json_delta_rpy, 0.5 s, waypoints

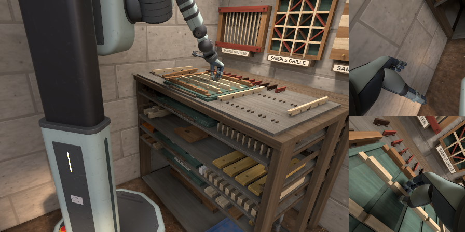R 536 -392 873, 1 -1 -100, 75 -66 1, 11, tips 11 28 105, 19 51 105, 5 51 105, -8 36 47. L 155 257 490, 7 3 -100, -90 -42 -7, 81, tips 13 10 103, 18 -89 104, 3 -89 105, -11 -90 102. Base. Camera -649 -465 1150, 89 22 -40, 25 -97 3

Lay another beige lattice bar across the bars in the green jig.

{"right": {"position": {"x": 1.0, "y": -0.4, "z": 4.2}, "rotation": {"roll": 0.0, "pitch": 0.1, "yaw": -0.1}, "grip": 0.26, "thumb": {"thumb_x": 1.0, "thumb_y": -5.3, "thumb_z": 0.0}, "index": {"index_x": 0.0, "index_y": 5.4, "index_z": 0.0}, "middle": {"middle_x": 1.0, "middle_y": 4.7, "middle_z": 0.0}, "ring": {"ring_x": 0.1, "ring_y": -1.9, "ring_z": 6.9}}, "left": {"position": {"x": -0.1, "y": 0.1, "z": 0.0}, "rotation": {"roll": 0.1, "pitch": 0.0, "yaw": 0.0}}}
